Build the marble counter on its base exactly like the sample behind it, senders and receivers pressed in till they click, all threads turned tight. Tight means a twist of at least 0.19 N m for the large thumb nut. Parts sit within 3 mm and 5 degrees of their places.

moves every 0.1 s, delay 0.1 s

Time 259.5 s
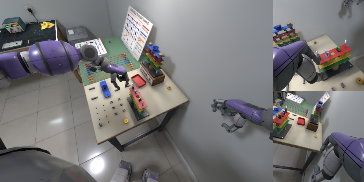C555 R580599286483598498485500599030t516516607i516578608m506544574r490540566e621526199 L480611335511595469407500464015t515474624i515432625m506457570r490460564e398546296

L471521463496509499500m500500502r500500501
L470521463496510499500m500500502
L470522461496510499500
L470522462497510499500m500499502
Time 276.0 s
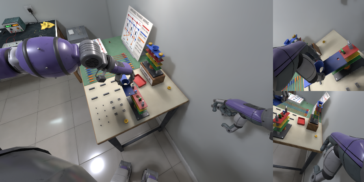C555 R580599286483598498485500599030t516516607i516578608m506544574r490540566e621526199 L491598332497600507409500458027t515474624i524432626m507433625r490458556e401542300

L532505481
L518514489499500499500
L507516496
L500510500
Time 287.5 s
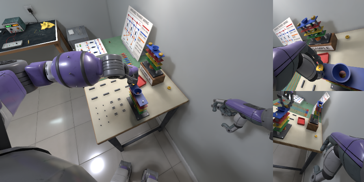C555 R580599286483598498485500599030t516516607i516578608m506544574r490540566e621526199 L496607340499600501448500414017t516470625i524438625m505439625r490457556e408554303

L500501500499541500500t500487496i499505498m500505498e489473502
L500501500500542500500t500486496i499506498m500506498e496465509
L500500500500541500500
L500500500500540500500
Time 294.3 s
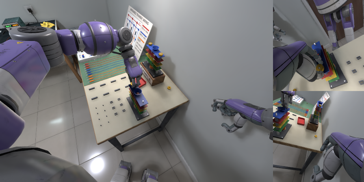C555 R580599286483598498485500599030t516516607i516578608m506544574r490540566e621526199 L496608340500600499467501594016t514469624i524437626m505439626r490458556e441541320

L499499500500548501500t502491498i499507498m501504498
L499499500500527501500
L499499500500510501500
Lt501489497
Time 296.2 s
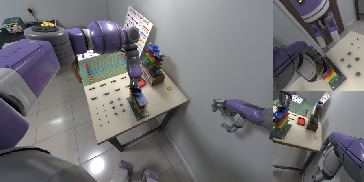C555 R580599286483598498485500599030t516516607i516578608m506544574r490540566e621526199 L496607340499600500459499591021t514472624i523436625m507435626r490457556e436541319

L500499500500445499500t500503500i500497500m500500499e449497482
L500500500500445499500t500502500m500500499
L500500500500447499500
L500501500500448499500e463489482
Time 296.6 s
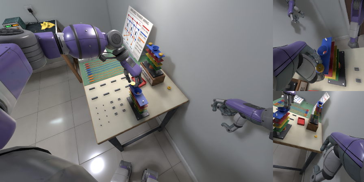C555 R580599286483598498485500599030t516516607i516578608m506544574r490540566e621526199 L496608340498600500407498538026t514474624i523433625m507434625r490457556e417540312

L500499500501452499500
L500499499501459498500i500501500
L501500499500463498500
L501500499500464499500
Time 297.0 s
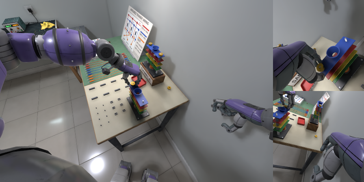C555 R580599286483598498485500599030t516516607i516578608m506544574r490540566e621526199 L496608340499600500403499476025t514474624i524433625m507434625r490457556e408535308

L501499499500464499500m500499500r500501501
L500499500500463499500t501500500m500498500r500502505
L500500500500457500500i500499500r500501505
L501500501501450500500r500501505
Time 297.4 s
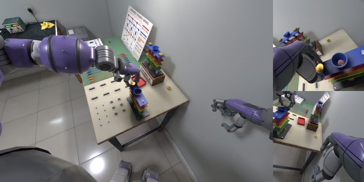C555 R580599286483598498485500599030t516516607i516578608m506544574r490540566e621526199 L495607340500600499423499436026t514474624i524433625m507433625r490458559e407538306

L501500501501446500500r500501504
L501500501501445500500r500501504
L501500500500444500500e543521518
L500500500500446501500r500500502
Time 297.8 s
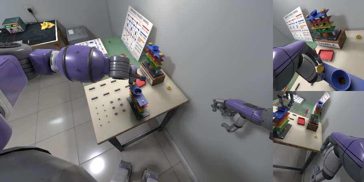C555 R580599286483598498485500599030t516516607i516578608m506544574r490540566e621526199 L496607340501600500498500400027t515474624i524432625m507432625r490460565e419549311

L500500499500462501500
L500500499500483501500
hold
hold
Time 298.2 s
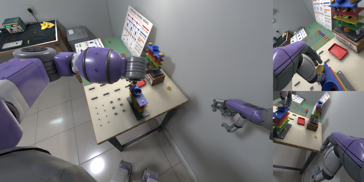C555 R580599286483598498485500599030t516516607i516578608m506544574r490540566e621526199 L496607340501600500532500405027t515474624i524432625m507432625r490459566e428553314

L501501500500502501500t500499500i500502500m500501500
L502502500500505502500t500495500i500505500m500505500
L501501500500513501500i500505500
L500500500499522500500t500501500i500505500m500505500e482489496
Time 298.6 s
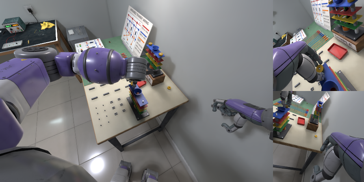C555 R580599286483598498485500599030t516516607i516578608m506544574r490540566e621526199 L496607340499600500524500403021t515472624i524436626m507436625r490459566e427552313

L499500500499534500500i500505500m500505500
L499500500499545500500t500501500i500506500m500505500
L500501499499552500500t500496499i500502499m500501499e461480484
L500500498499554499500t501490498i499504498m499501498r500500499
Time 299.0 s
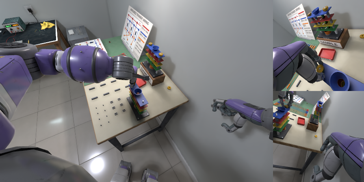C555 R580599286483598498485500599030t516516607i516578608m506544574r490540566e622526199 L496608340498600500466499406019t515474624i524439626m507440625r490459566e414545309

L500500498499551499500t501485497i498507497m499504498r500500497
L500500498499549499500t501487497i498509497m500506498e486477496
L500500499499543499500m500506498r500500497
L500500500499539499500r500500497
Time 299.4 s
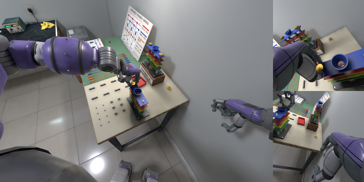C555 R580599286483598498485500599030t516516607i516578608m506544574r490540566e621526199 L496608340498600500414498448016t515470624i524438626m506439625r490459562e408537307

L500500500499536499500
L499500500500536499500r500500497e509495507
L499500500500537500500
L500500500500538500500r500499497
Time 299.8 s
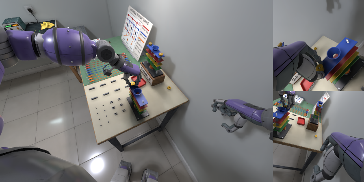C555 R580599286483598498485500599030t516516607i516578608m506544574r490540566e621526199 L496608340499600500400499491016t515470624i524438626m506440625r490459559e409534309

L500500500499544500500e524510513
L499500499499550500500
L500500499499554500500t500489497r500499499
L499500500499555500500e547506518
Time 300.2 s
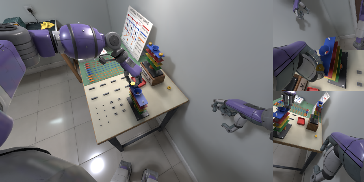C555 R580599286483598498485500599030t516516607i516578608m506544574r490540566e621526199 L496608340499600500415499553016t515470624i524438626m506439625r490458557e419538314

L499499500500554500500
L499499500500555501500
L499500500500554501500e549498509
L499500500500554501500
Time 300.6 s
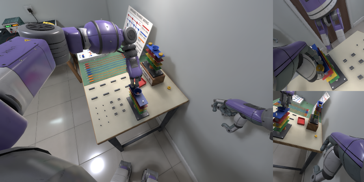C555 R580599286483598498485500599030t516516607i516578608m506544574r490540566e621526199 L496608340500600500486500599016t514470624i524438626m506439625r490458556e443540321

L499499500500539501500
L499499501500518501500
L499499501500504500500
hold
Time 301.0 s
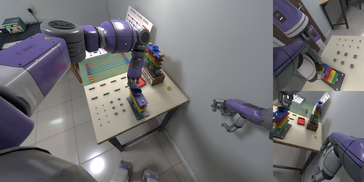C555 R580599286483598498485500599030t516516607i516578608m506544574r490540566e621526199 L496608340499600500521500598016t514470624i524438626m506439625r490458556e451539321

hold
L499499501501490500500t501490497i499508497r500499499
L499499501501478500500t500496499i499504499m500503499
L499499501501464500500t500501500i499500500m500499500r500501500e472499498
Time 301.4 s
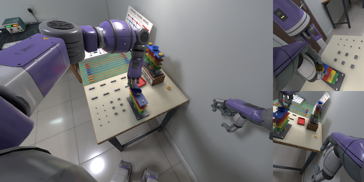C555 R580599286483598498485500599030t516516607i516578608m506544574r490540566e621526199 L496608340499600500508500600017t513470624i524438626m506439625r490457556e448540321

L499499501501453499500i500499500r500501501
L499499501500447499500t501502500i500498500m500499500e452499491
L500500501500446499500t501503500i500498499m500499499
L500500500500445499500t501503500i500497500m500498499
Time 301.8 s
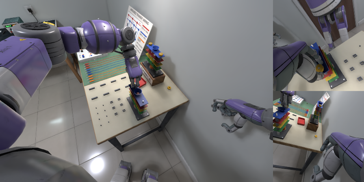C555 R580599286483598498485500599030t516516607i516578608m506544574r490540566e622526199 L496608340498600501443498582022t514472624i524435626m506435626r490458557e431539318

L500500500500443499500t500501500e450493481
L500499500500443498500
L500499500501446498500e465482483
L501498499500454498500
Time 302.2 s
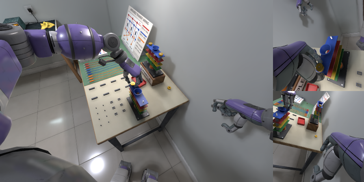C555 R580599286483598498485500599030t516516607i516578608m506544574r490540566e622526199 L496608340498600501402497518025t514473624i524433626m506434625r490458557e414535311

L501498499500463498500m500501500
L501500499500469498500
L501499499500470499500t501500500i500499499m500499500r500501503e495487498
L501499499500470499500r500501505
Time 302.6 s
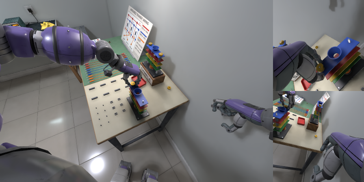C555 R580599286483598498485500599030t516516607i516578608m506544574r490540566e622526199 L496608340499600500405499469025t514473624i524433626m506434625r490458557e410529309

L501499499500470499500i500499500r500501505
L500500500501468499500r500501505
L500500500501461500500i500501500r500501504
L501500501501451500500r500500503e514519507
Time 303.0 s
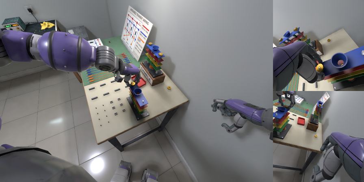C555 R580599286483598498485500599030t516516607i516578608m506544574r490540566e622526199 L496608339499600500429499429026t515473624i524432626m506433625r490460564e409534308

L501499501501446500500r500500502
L501499501501445500500t500501500
L501500500500445500500e542518518
L501500500501446500500
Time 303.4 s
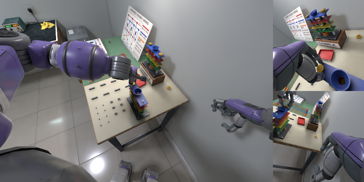C555 R580599286483598498485500599030t516516607i516578608m506544574r490540566e621526199 L496607340500600500499500400026t515474624i524433625m506433625r490460566e421542314

L500500500501463501500
L500501499500483501500
hold
hold
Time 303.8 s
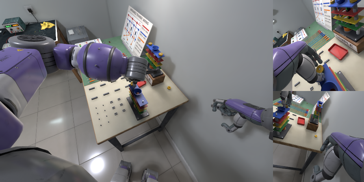C555 R580599286483598498485500599030t516516607i516578608m506544574r490540566e621526199 L496607340500600501532501405027t515475624i524433625m506433625r490460566e430546316

L500501499499502501500t500499500i500501500m501501500
L500502499499505501500t500496500i500504500m501504500
L500501499499513501500i500504500e491493499
L500501500499522500500t500496500i500505500m500504500
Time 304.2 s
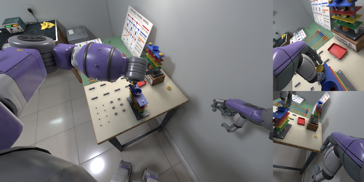C555 R580599286483598498485500599030t516516607i516578608m506544574r490540566e621526199 L496608340499600500524500403021t515472624i524436625m507436625r490460566e428545316

L499500501499534500500t500499500i500505500m500504500
L499500500499545499500t500501500i500503500m500504500e463485486
L500500499500552499500t500496499i499501499m499500500
L500500499500554499500t501490498i499503499m500501499r500500498
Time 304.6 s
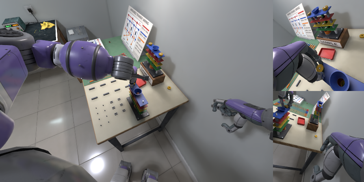C555 R580599286483598498485500599030t516516607i516578608m506544574r490540566e621526199 L496608340499600499466499406019t515472624i524438626m506439625r490460566e415539311

L500500499499550499500t501485496i498506498m500504498r500500497e477480488
L500500499499547499500i499508498m500505498
L501500499499541499500i498510497m500507497r500500497e499474501
L500500499499535499500r500500497
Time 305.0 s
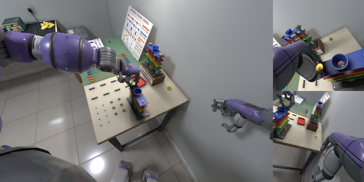C555 R580599286483598498485500599030t516516607i516578608m506544574r490540566e621526199 L496608339499600499415499447016t515469624i524437626m506438625r490460563e409530309

L500499500500531500500
L500500500500530500500i499508498r500500497
L500500500500531500500e503517502
L500499500499535500500e503531500
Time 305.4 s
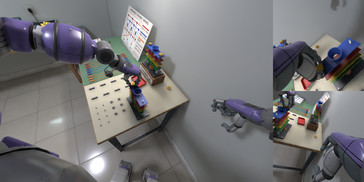C555 R580599286483598498485500599030t516516607i516578608m506544574r490540566e621526199 L496608340499600500401499488016t515470624i524438626m506439624r490460559e412529311

L499499499499538499500m500505498r500499498
L499499499499544499500
L500500499500551500500
L500500499500554500500i498509497m499507498r500499499
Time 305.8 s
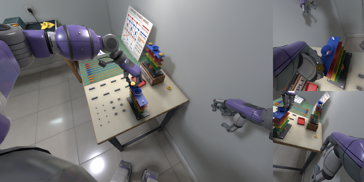C555 R580599286483598498485500599030t516516607i516578608m506544574r490540566e621526199 L496608340499600499408500539016t514469624i524437626m506438625r490459557e416537312

L500500499500554500500e547504518
L499499499500555500500
L499499499500555501500
L499500500500555501500t501490498i499507498m501505498r500499499e549495510
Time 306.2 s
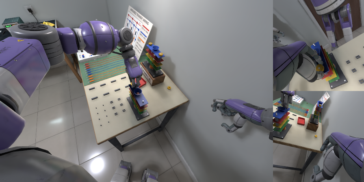C555 R580599286483598498485500599030t516516607i516578608m506544574r490540566e621526199 L496608340500600500471500596016t514470624i524438625m505439625r490458556e439540320

L499499500500551501500t501489497
L499499500500535501500t502487497
L499499500500514501500
hold
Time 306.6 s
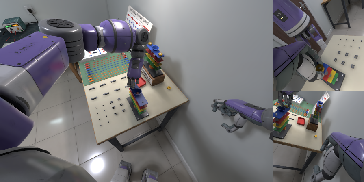C555 R580599286483598498485500599030t516516607i516578608m506544574r490540566e621526199 L496608339500600499520501598016t514470624i524438626m506439625r490457555e450539321

Li498507497m500506497
L499499500500498500500t501489497i498506498m500505498
L498499501501491500500t501496499i500502499m500502499
L498499501501481499500t500501500i501500500m500499500e484497499
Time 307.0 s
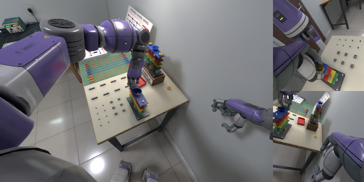C555 R580599286483598498485500599030t516516607i516578608m506544574r490540566e621526199 L496608339499600500517500599017t513470624i524438625m506438625r490457555e450539321

L498499501501467499500i500499500m500499500
L499499501500455499500t501502500i500498500m500499500
L500500500500448500500t501503500i500497500m500499499e454500491
L500500500500445500500t501504500i500496500m500498499
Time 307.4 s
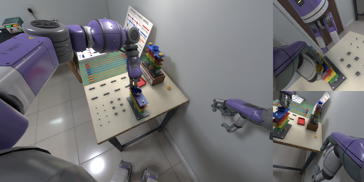C555 R580599286483598498485500599030t516516607i516578608m506544574r490540566e621526199 L496608340500600500471499596021t514472624i525436625m506435626r490457555e442539321

L500500500500443499500t500502500i500497500m500498499e448495484
L500500500500444498500
L500499500500443498500i500499500m500499500r500501502
L500499500500444499500i499499500r500501505e464482483
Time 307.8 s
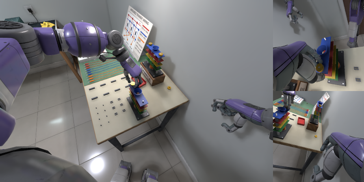C555 R580599286483598498485500599030t516516607i516578608m506544574r490540566e622526199 L496608340498600501407498538027t514475624i525433625m506433625r490457556e418536313

L500499499500453499500t501500500r500501505
L501498499500462498500r500501505e486478493
L501500499500468498500i500501500r500501504e491487495
L501499499500469499500r500501503e491497494
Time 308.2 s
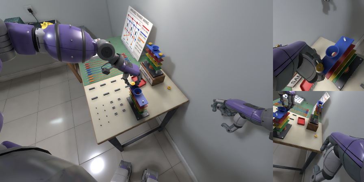C555 R580599286483598498485500599030t516516607i516578608m506544574r490540566e621526199 L496608340499600500401499486027t515475624i524432625m506432625r490459562e411530310

L501500498500469499500r500501503
L500499500500469499500
L500500501500467499500r500500502
L501500501501461500500
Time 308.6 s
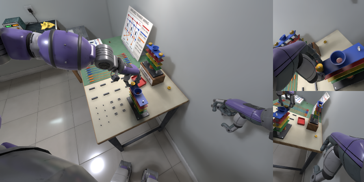C555 R580599286483598498485500599030t516516607i516578608m506544574r490540566e621526199 L496608340500600499420499441027t515475624i524433626m506432625r490460565e408533308

L501500500501452500500e513520507
L501499501501446500500
L501499501501445500500
L501499501501445500500e542517518
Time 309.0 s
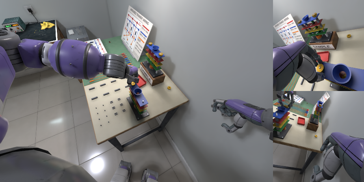C555 R580599286483598498485500599030t516516607i516578608m506544574r490540566e621526199 L496607340500600500469500405027t515475624i524433626m506432625r490460566e413539310

L500500500500446500500
L500500500500462501500
Lt500499500
hold
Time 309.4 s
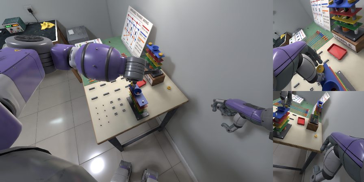C555 R580599286483598498485500599030t516516607i516578608m506544574r490540566e621526199 L496607340501600500531500405027t515475624i524433626m506432625r490460566e429546316

L500500499500500501500
hold
L500500500
Lt500498500i500502500m500501500
